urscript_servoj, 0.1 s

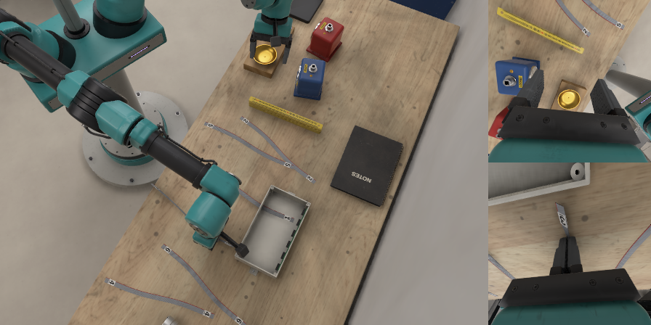R joints -14 78 30 -20 78 -5, 848 -76 12, 0 0 -100, 42 -91 0, 1. L joints 4 19 106 -2 41 -56, 580 338 172, 24 -30 -92, -77 -64 1, 80. Camera 1109 -176 1144, -30 24 -92, 63 78 0
servoj([-0.2503, 1.3668, 0.5174, -0.3474, 1.3646, -0.0879]) # right
rq_move(251) # right
servoj([0.0683, 0.3377, 1.8503, -0.0296, 0.7092, -0.9703]) # left
rq_move(38) # left

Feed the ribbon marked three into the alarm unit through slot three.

servoj([-0.2499, 1.3685, 0.5163, -0.3485, 1.3647, -0.0876]) # right
rq_move(243) # right
